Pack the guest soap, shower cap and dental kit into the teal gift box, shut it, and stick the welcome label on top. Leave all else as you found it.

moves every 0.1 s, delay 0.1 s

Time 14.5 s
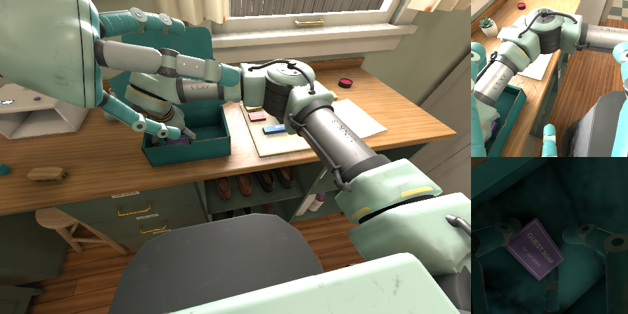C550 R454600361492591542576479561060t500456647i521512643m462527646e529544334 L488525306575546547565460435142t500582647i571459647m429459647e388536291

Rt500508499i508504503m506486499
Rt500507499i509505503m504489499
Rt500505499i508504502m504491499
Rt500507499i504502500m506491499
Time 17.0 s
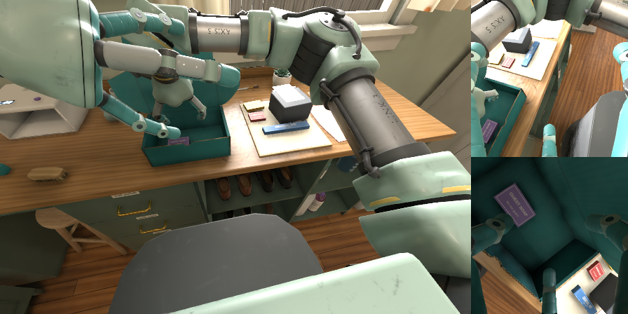C550 R465573358492591541575479562089t500447647i545526646m454526646e540525334 L488525306575546547565460435142t500582647i571459647m429459647e387536291

Le481480476
Le481477473
Le482475471
Le485474471
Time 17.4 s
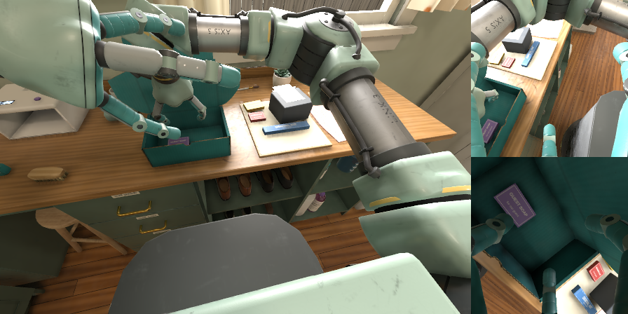C550 R465573358492591541575479562089t500447647i545526646m454526646e540525334 L488525306575546547565461435142t500582647i571459647m429459647e383531285

R501498499 Le486474471
Le489474472
R503498499t500495499i505503500m496503500 L500499498t500495500i495503500m505503500e490476472
R509499501t500493499i506504500m494504500 L494499496499500501500t500488500i489506500m511506500e489485475
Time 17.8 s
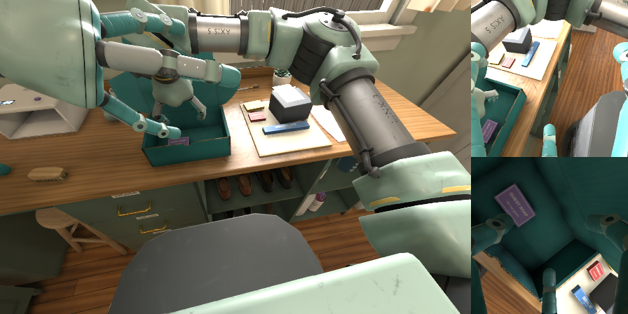C550 R465573358492591541575479562090t500447647i546526646m454526646e540526334 L488525306575546547565461435142t500582647i571459647m429459647e378522276

R520499503500499500500i505503500 L484499493497499502500t500488500i490506500m510506500e486494473
R536499507499499500500 L468498489494498503500t500491500i491505500m509505500e480503465
R550500509498498500500 L455498485492497505500t500494500i490506500m510506500
R561500512498498500500 L444498483490496506500t500495500i490506500m510506500
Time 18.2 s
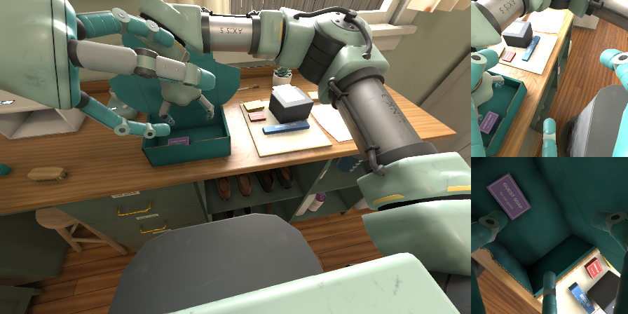C550 R471573360492591540575479563103t500440646i551530647m449530646e545526335 L481525304573550547567460438119t500568647i558466647m442466647e374518267

R566500513498497499500 L440499485490496506500t500495500i491505500m509505500
R569500513498497499500 L440503495489496507500t500493500i490506500m510506500
R570500514498497499500 L442507508489496507500t500492500i490506500m510506500
R570500514498497499500 L446511523488496507500t500492500i490506500m510506500
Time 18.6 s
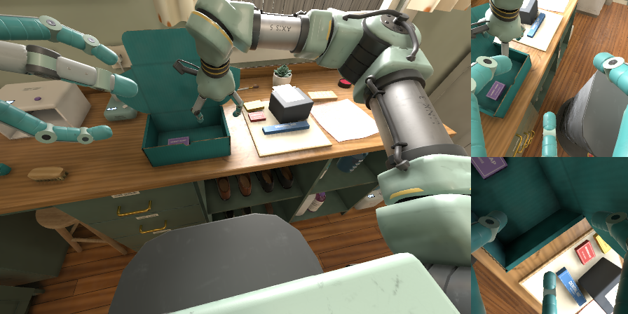C550 R492574364491592538573480566103t500440646i551530647m449530646e564527335 L462526301568559544572458445095t500560647i546474647m454474647e366523252

R570501515e561510487 L448514534488496507500t500492500i490506500m510506500
R568500515498498499500 L450515541488496507500t500491500i489506500m511506500
R564501518498498499500 L450516544489495507500t500491500i490505500m510505500
R551500526498497499500 L453516546489495507500t500489500i495503500m505503500e505497515
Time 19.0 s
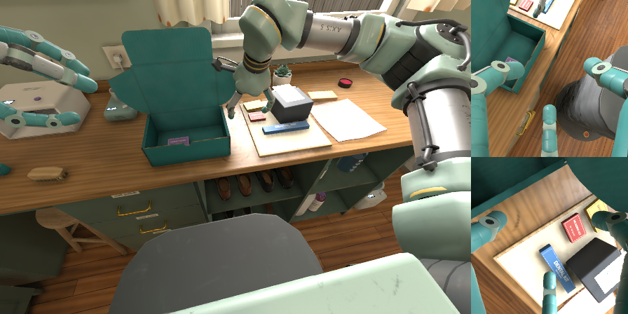C550 R513574369490593536571481568103t500440646i551530647m449530646e584529331 L444531311562569538577456454068t500549647i533481647m466481647e364527249

R536500537498497499500 L456517548489495507500t500488500i497502500m503502500
R518500550498497499500 L463517552489495508500
R505500560498497499500 L468518557489495508500t500492498i488507496m512507496
R496500566 L474519561489495508500t500496500i499500500m501500500
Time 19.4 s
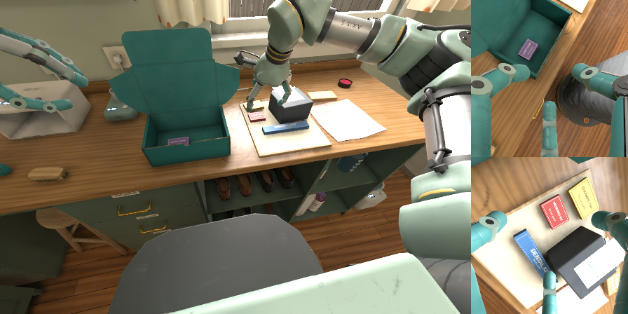C550 R524575381490594533568482571103t500440646i551530647m449530646e593531329 L430537327555577532582457463053t500536647i529483647m471483647e365526254

R492501568499497499500 L477519563489495507500
R491506564499498499500 L479519563490495507500
R490514558499497499500 L479518562490495507500
R489526547 L480518560490496507500i501500500m499500500
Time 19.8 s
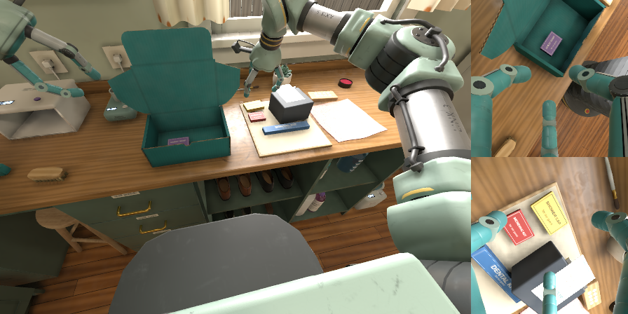C550 R522576402490595531566483573103t500440646i551530647m449530646e579531333 L422543346548585524587459473049t500533647i528484647m472484647e373522268

R489534536500497499500 L482517556491496507500
R490535524500498499500 L486513545493497506500
R493528514 L491509532495497505500
R496517506 L495503517
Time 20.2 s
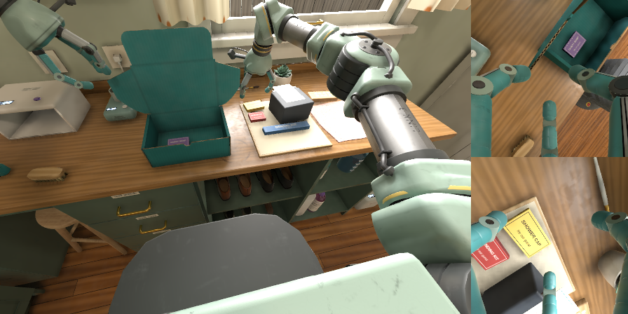C550 R519586414490595529563484576103t500440646i551530647m449530646e563536336 L416549363541590516590462480050t500533647i528484647m472484647e388518284

hold
hold
hold
hold
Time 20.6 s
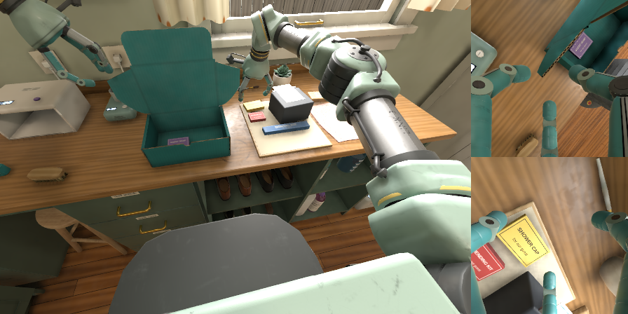C550 R518590416490595529563483576103t500440646i551530647m449530646e560539337 L415550367539591515591464482050t500533647i528484647m472484647e393517290

hold
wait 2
R500498497 L502499497
hold
hold
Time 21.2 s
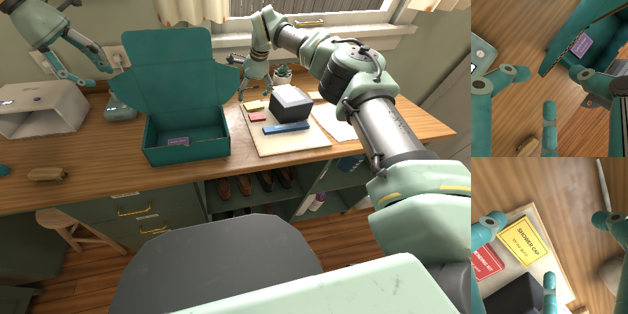C550 R518590416490595529563483576103t500440646i551530647m449530646e560539337 L415550367539591515591464482050t500533647i528484647m472484647e393517290

hold
R501500497
R502506497
R503512497500499500500
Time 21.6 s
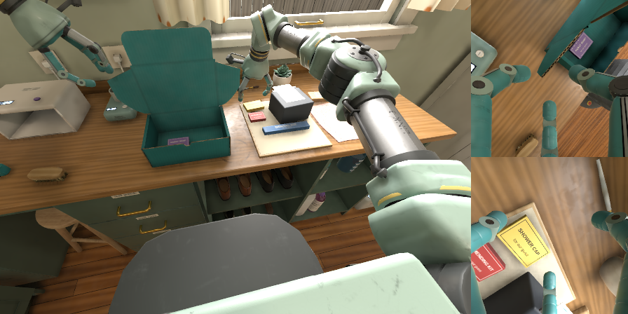C550 R518590415490595529563483576103t500440646i551530647m449530646e560539337 L415550367539591515591464482050t500533647i528484647m472484647e393517289

R504520498
R505524498
R504524498
R504518499
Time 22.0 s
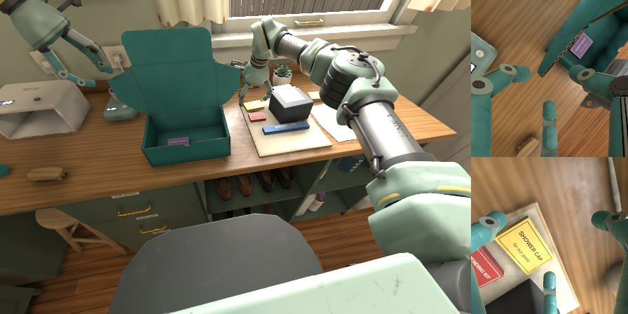C550 R518596415490595529563483576103t500440646i551530647m449530646e562542337 L415550367539591515591464482050t500533647i528484647m472484647e393517289

R504512499500500501500m499500500
hold
L502498498
hold
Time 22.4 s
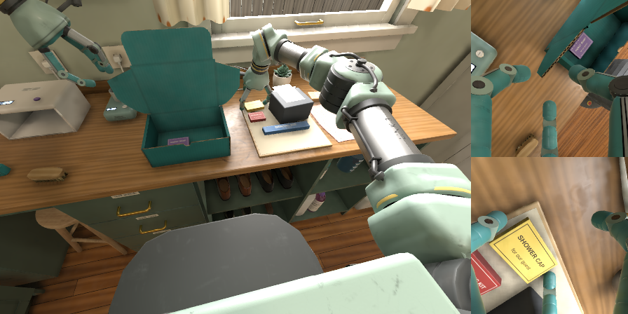C550 R519600415490595529563483576103t500440646i551530647m449530646e562545337 L415550367539591515591464482050t500533647i528484647m472484647e393517289

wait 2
Rt500509500i493496500m508495500
Rt500513500i490494500m511493500
Rt500500501i490494500
Rt500502500i498499500m502498500
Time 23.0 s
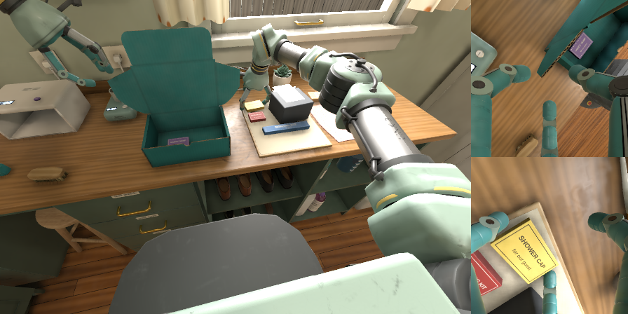C550 R519600415490595529563484576093t500443646i546527647m454527646e562545338 L415550367539591515591464482050t500533647i528484647m472484647e393517290

Rt500507500i494496500m506496500
Rt500514499i487493498m512493498
Rt500516499i485492497m514492498
Rt500522498i484491496m517489496
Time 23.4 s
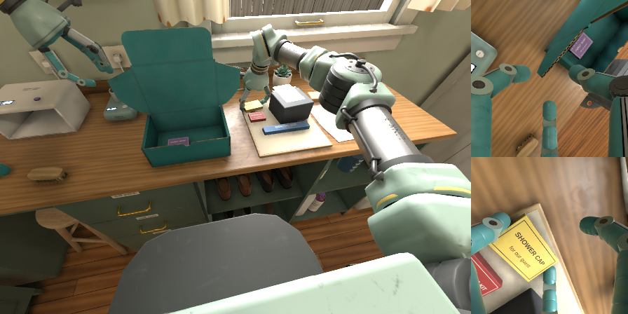C550 R519600415489595529563484576080t500444646i537521646m462523646e562545337 L415550367539591515591464482050t500533647i528484647m472484647e393517290

R503494499t500524497i489493497m514487496
R502488499m512486496
R501476502t500521497i498499500m508484497
R497462507t500517498i503502501m505483498
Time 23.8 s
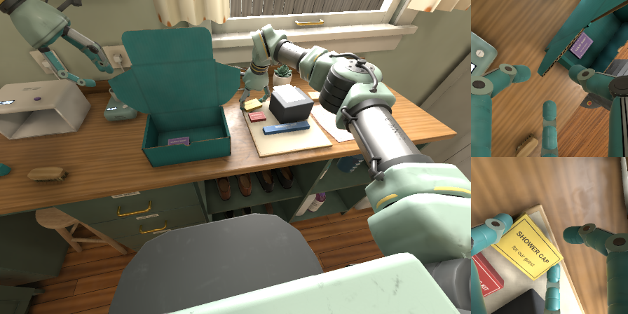C550 R519599415490595529563484576063t500448647i522512642m468526645e563545337 L415550367539591515591464482050t500533647i528484647m472484647e394517290

R494454508500500500500t500511499i507504503m502484499
R495452504500501500500t500509500i509505503m501487499
R499459493500502500500t500507500i509505502m501489499
R504470480t500506500i507504501m502492499e520488498
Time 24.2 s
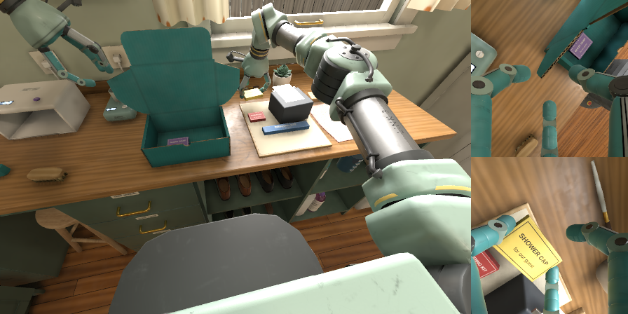C550 R517587418489595529563484576069t500450646i527516645m462526647e555537337 L415550367539591515591464482050t500533647i528484647m472484647e393517289

R509480469500502500500t500509499i502501500m507490499
R512486461500502500500t500512499i495497499m514487497
R514486451500502500500t500516498i488493497m520483495
R516484441500502500500t500516498
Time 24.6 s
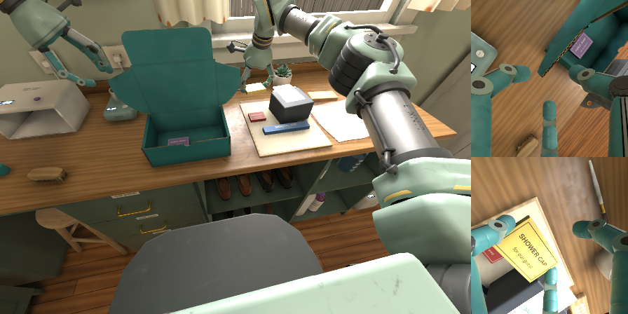C550 R519579411490595529565483575073t500450647i531518645m460525647e566533336 L415550367539591515591464482050t500533647i528484647m472484647e393517289

R518483433500502500500t500515498i495497498m513483496
R518483429499502500500t500512499i504502501m507485498
R512485431499502500500t500510499i508505502m503487498
R501488436499503500500t500508499i510506502m501489499
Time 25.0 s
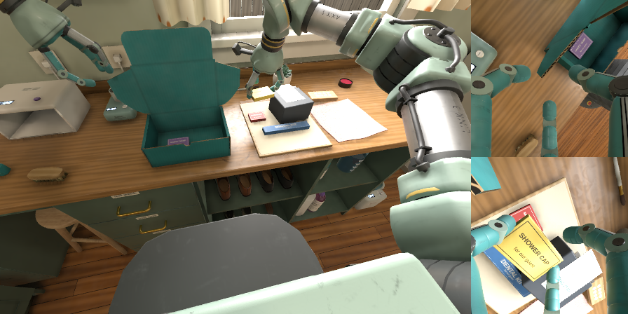C550 R524574392491595531566483573065t500450647i523513643m464526646e585530331 L415550367539591515591464482050t500533647i528484647m472484647e393517290

R481493448t500506500i508505502m501491500
R460499460499503500500t500508499i503502501m506490499
R442504470t500511499i496497499m513487497
R432507476499502500500t500515498i488493497m521482494
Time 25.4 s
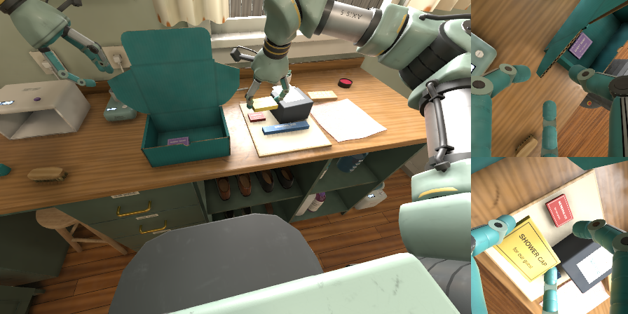C550 R521572374492595531568483571075t500450647i533519646m459525647e589527329 L415550367539591515591464482050t500533647i528484647m472484647e393517290

R428509479499502500500t500516498e436504518
R427508480499502500500t500515498i495497498m514484496e432506515
R429508480500502500500t500512499i503502501m508485498
R433508481500502500500t500510499i508505502m504487499
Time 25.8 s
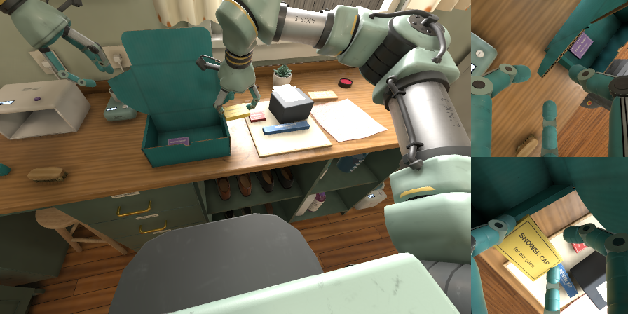C550 R499574367493595530570483570064t500450647i522513643m465526646e571527334 L415550367539591515591464482050t500533647i528484647m472484647e394517290

R445506484500502501500t500508499i510506502m502489499
R459505488t500506500i508505502m501491499
R476502493500501501500t500507500i504502501m504490499
Rt500510499i497498500m511487498
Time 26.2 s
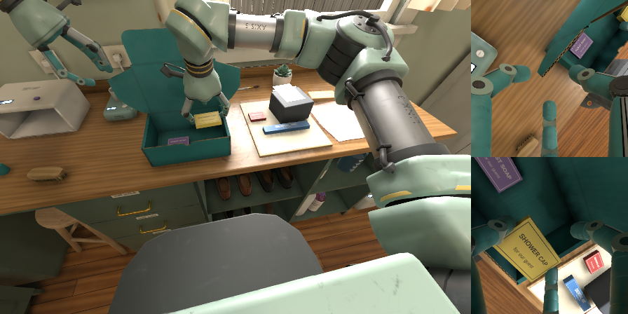C550 R480577362494595530571484568073t500450647i531518645m460526647e553527335 L415549367539591516591464482050t500533647i528484647m472484647e394517290

Rt500515498i490494497m518483495
Rt500516497i488493496m520482494
Rt500516498i493496498m516483496
R501499498t500513498i501500500m510485497
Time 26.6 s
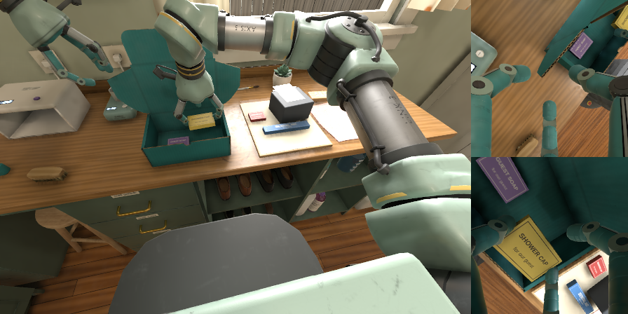C550 R477577362494595530572484568066t500450647i524514643m463526646e550527335 L415549367539591515591464482050t500533647i528484647m472484647e394517290

R501502497t500509499i509505503m504488499
R502508496t500507499i510506503m502490499
R502518495t500506500i509505503m501491500
R502530496t500507500i504502501m504491499
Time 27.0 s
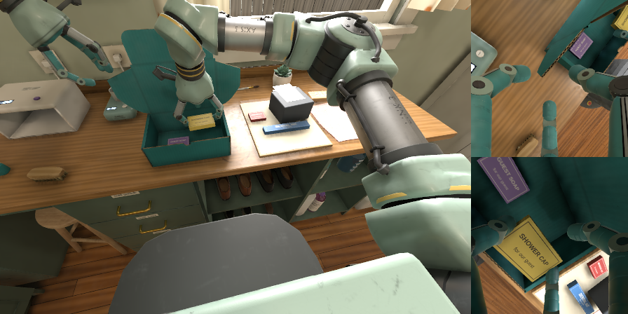C550 R477578361493595530572484568071t500450646i529517645m462526646e550528335 L415549367539591515591464482050t500533647i528484647m472484647e394517290

R502541497t500510499i498499499m511488498
R502546498t500514498i491495497m517484495
R502545499t500516498i489494496m519482494e499536505
R502537499t500515498i493496498m515483496
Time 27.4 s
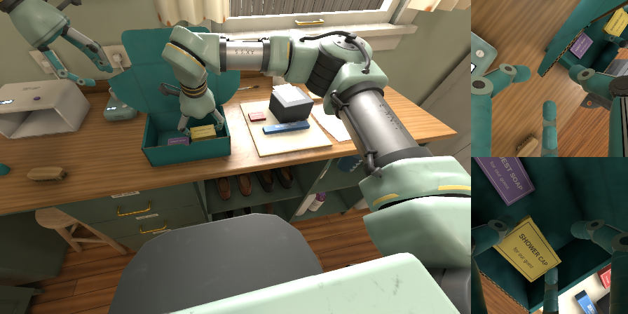C550 R477589360494595530572484568071t500450647i530517645m462526646e551535337 L415549367539591515591464482050t500533647i528484647m472484647e394517290

R501528499t500513499i500500501m510485498
R501518499t500510499i506504502m506487499
R501511499t500508499i508505502m503489499
R501504499t500506500i508505502m502491500
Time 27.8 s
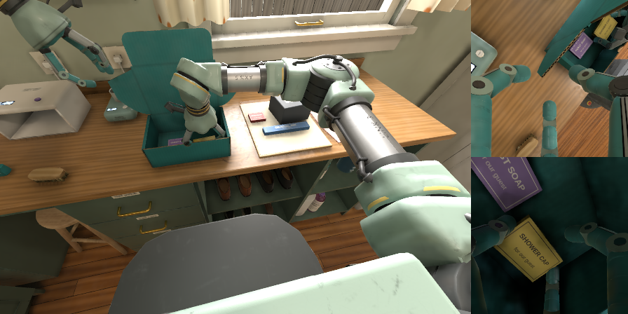C550 R477601360494595530572484568067t500450647i525515644m463527646e551544338 L415550367539591515591464482050t500533647i528484647m472484647e393518290

Rm503491499
Rt500509499i500499500m510488498
Rt500513498i493496498m516485496
Rt500516497i488493496m520482494
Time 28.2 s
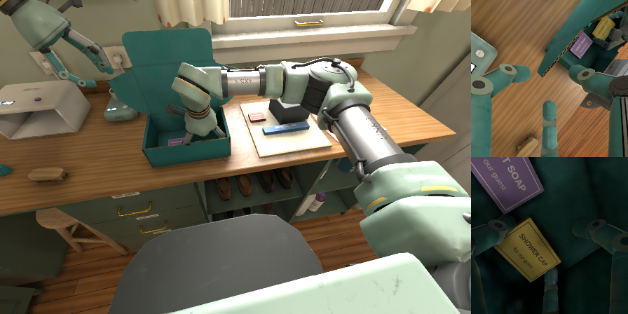C550 R477602360493595530572484568074t500450647i532519646m460526647e551545338 L415550367539591515591464482050t500533647i528484647m472484647e393518290

Rt500515498i491495498m516483496
Rt500513499i499499500m511485497
Rt500510499i506504502m506487498
Rt500508499i509505502m503489499
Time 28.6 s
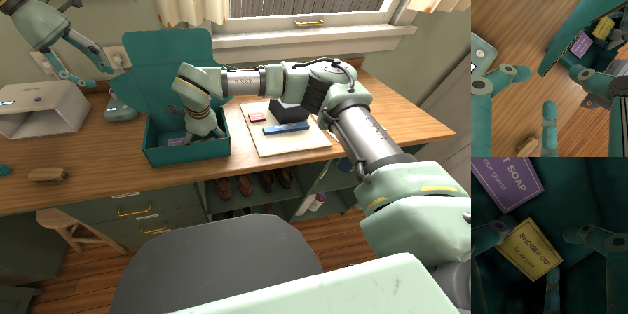C550 R477602360493595530572484568065t500451646i523513643m464527646e551545338 L415550367539591515591464482050t500533647i528484647m472484647e393517290

Rt500506500i509505502m502490500
R501498500t500505500m502492500
Rt500508499i502501500m508489498
Rt500512499i495497499m514486497
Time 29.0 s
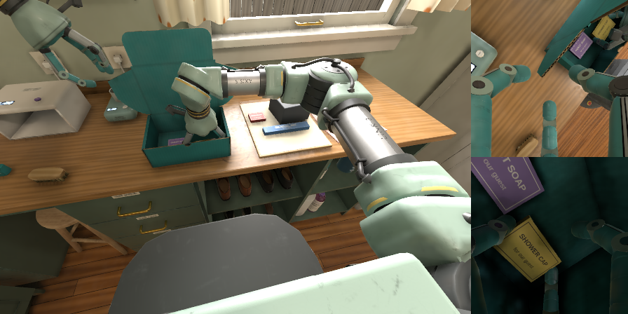C550 R477602360493595530572484568074t500450647i532519646m460526647e551545338 L415550367539591515591464482050t500533647i528484647m472484647e393517290

Rt500516498i488493497m519482495
Rt500513498i491495497m516487496
Rt500505500i501501500m504494499
R502497499t500499500i509505502m496499500
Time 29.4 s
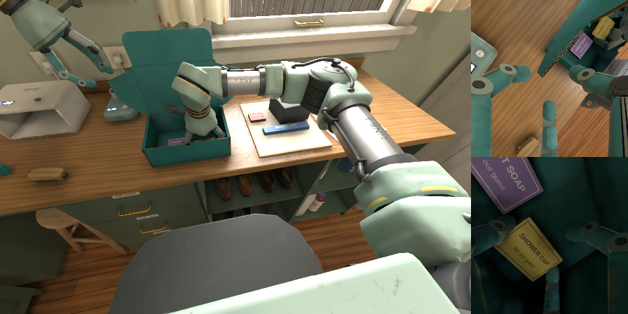C550 R477602360493595530572484568066t500450647i524514643m464527646e551545338 L415550367539591515591464482050t500533647i528484647m472484647e393517290

R501492499t500497500i510506502m494500500
R501484499t500497500i508505501m495500500
R499469499t500496500i506503501m496501500
R497453498t500493500i514508501m492502500
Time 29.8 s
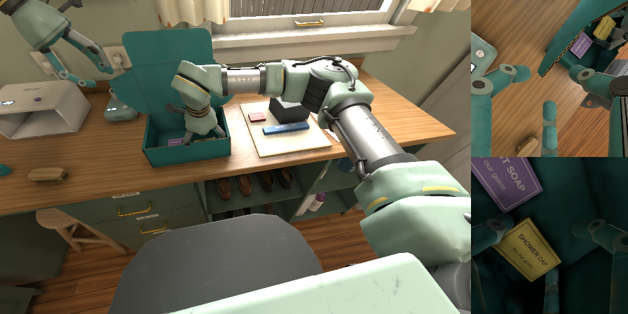C550 R477601360494595530572484568078t500447647i533519645m459527646e551544338 L415550367539591515591464482050t500533647i528484647m472484647e393517290

R497441498t500496500i513507501m494501500
R499436498t500501500m496500500
R511446499498500500500
R527461502497501499500i502501500e519480496
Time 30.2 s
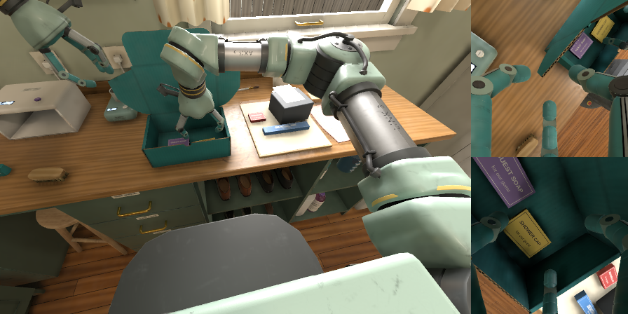C550 R476585360493595530572484568095t500442647i546526647m453528646e550532336 L415550367539591515591464482050t500533647i528484647m472484647e393517290

R547482505494501499500
R563498508493502499500
R572507509492502499500
R575511509492502498500
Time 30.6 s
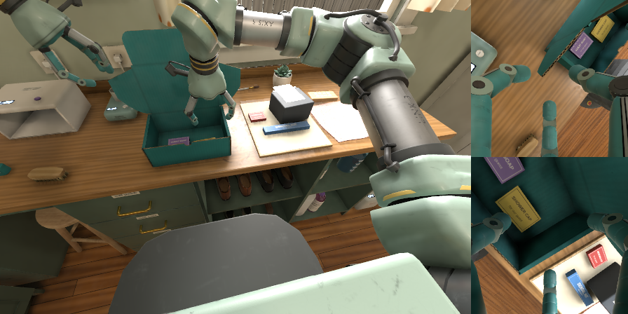C550 R487576362494597525572486568095t500445647i548527647m452528646e560527335 L415550367539591515591464482050t500533647i528484647m472484647e394517290

R575513509492501498500
R574515510492501498500
R573518512492501498500
R572521514491502498500
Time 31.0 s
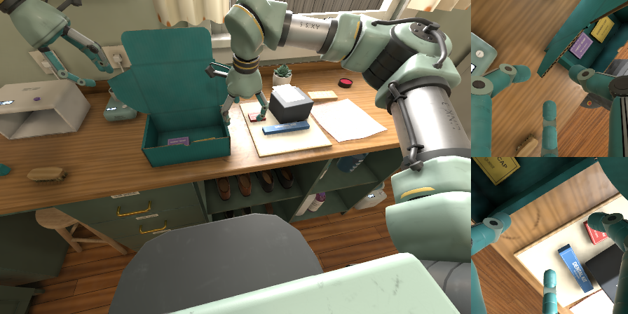C550 R510580365496598517573491568095t500445647i548527647m452528646e579530333 L415550367539591515591464482050t500533647i528484647m472484647e393517290

R570523514491502498500e541518487
R565523514492502498500
R554520511494501499500
R540514509496501499500
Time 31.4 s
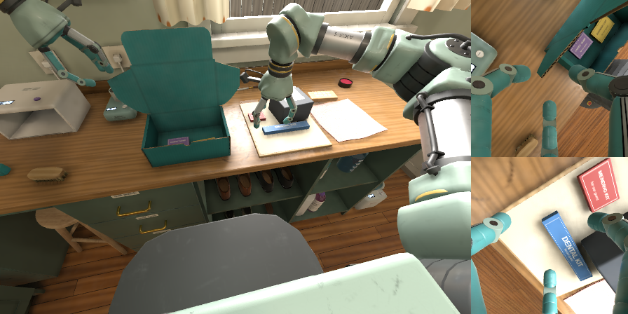C550 R533587369498600507574496567095t500445647i548527647m452528646e594534328 L415550367539591515591464482050t500533647i528484647m472484647e393517290

R524508505
hold
hold
hold
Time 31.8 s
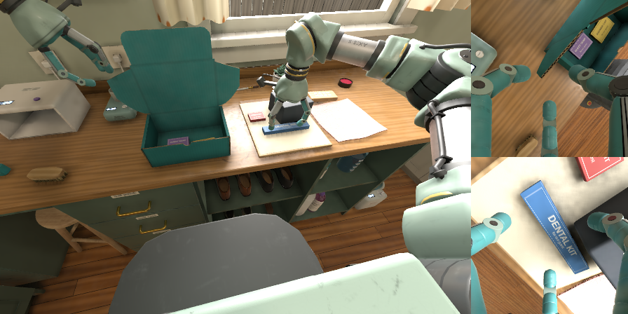C550 R543591372499600504575498566095t500445647i548527647m452528646e599536326 L415549367539591515591464482050t500533647i528484647m472484647e393517290

hold
hold
R499499498
R498499498
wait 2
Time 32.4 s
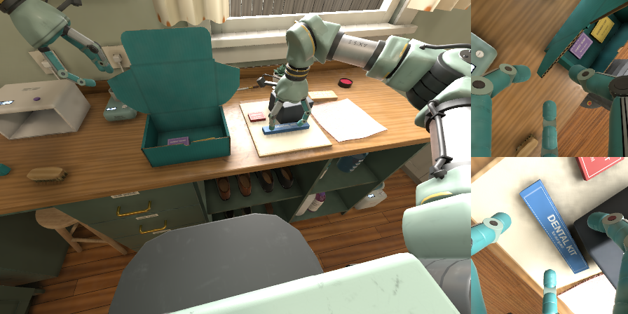C550 R543591372499600504575498566095t500445647i548527647m452528646e599536326 L415550367539591515591464482050t500533647i528484647m472484647e393517290

hold
R500498499
hold
R500499499t500503500i497498500m503498500
R500503499t500511500i490494500m510493500
R500507498t500511500i489494500m510493500
R500514498t500511500i489494500m510494500
